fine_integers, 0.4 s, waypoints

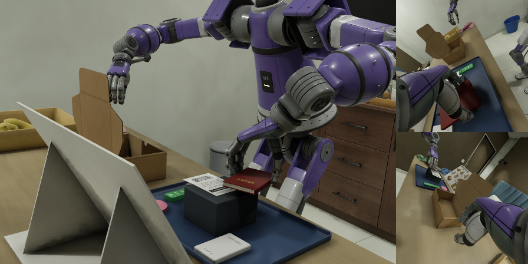R 446 -262 166, 15 19 -97, 60 77 24, 30, tips 15 25 124, 21 69 125, 4 69 126, -12 70 122. L 422 373 112, 0 0 -100, -32 95 0, 71, tips 15 -5 124, 21 -91 125, 4 -91 125, -13 -90 121. Base. Camera 1024 987 417, -57 -79 -25, -82 57 4
44599,-26237,16648,9875,28774,3566,2963,1469,2467,12432,2103,6939,12548,417,6922,12561,-1228,6958,12156,42231,37331,11160,5084,-30998,-70,7061,1524,-494,12427,2051,-9056,12548,367,-9053,12534,-1271,-9027,12148,0,0,0

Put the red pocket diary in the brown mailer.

44623,-26223,16693,9872,28768,3567,2979,1483,2448,12434,2100,6944,12546,420,6926,12558,-1300,7019,12152,45359,22343,11144,10822,-29469,61,5599,1499,-2897,12230,2019,-7857,12557,399,-8257,12494,-1239,-8674,12155,-2,1,1
